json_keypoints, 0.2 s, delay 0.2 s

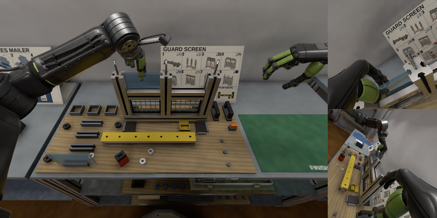R 464 -341 343, 12 32 -94, 33 88 34, 53, tips 15 13 124, 23 81 125, 6 80 125, -10 40 66, -21 39 60. L 570 81 285, 1 -2 -100, -100 -6 -1, 6, tips 15 -35 126, 25 -55 127, 7 -56 126, -10 -43 56, -22 -42 51. Base. Head 0 49. Camera 102 -3 625, 66 0 -75, 0 -100 0
{"right": {"points": [449.1, -379.9, 456.1, 451.6, -373.6, 330.8, 475.6, -309.2, 355.9], "thumb": [14.9, 12.6, 124.3], "index": [23.4, 80.9, 125.4], "middle": [5.9, 80.5, 125.4], "ring": [-9.7, 40.1, 66.1], "little": [-21.5, 39.5, 59.6]}, "left": {"points": [569.7, 83.8, 404.8, 557.5, 80.7, 284.7, 583.4, 82.2, 284.8], "thumb": [15.2, -34.5, 125.5], "index": [25.0, -54.7, 126.8], "middle": [6.7, -56.1, 125.7], "ring": [-10.0, -42.9, 55.6], "little": [-22.0, -41.9, 50.7]}, "base": [0.0, 0.0, 0.000], "head": [0.000, 0.849]}

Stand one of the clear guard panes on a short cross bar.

{"right": {"points": [449.3, -379.7, 456.1, 451.7, -373.5, 330.8, 475.8, -309.0, 356.0], "thumb": [14.7, 12.7, 124.3], "index": [23.4, 81.1, 125.4], "middle": [5.9, 80.3, 124.9], "ring": [-9.8, 40.2, 66.3], "little": [-21.1, 39.5, 59.0]}, "left": {"points": [570.0, 83.5, 403.6, 550.1, 80.0, 283.6, 591.3, 82.4, 283.7], "thumb": [15.2, -29.6, 124.0], "index": [23.8, -64.8, 125.3], "middle": [6.6, -64.1, 125.5], "ring": [-10.0, -40.9, 61.6], "little": [-22.1, -40.7, 54.9]}, "base": [0.2, 0.1, 0.000]}
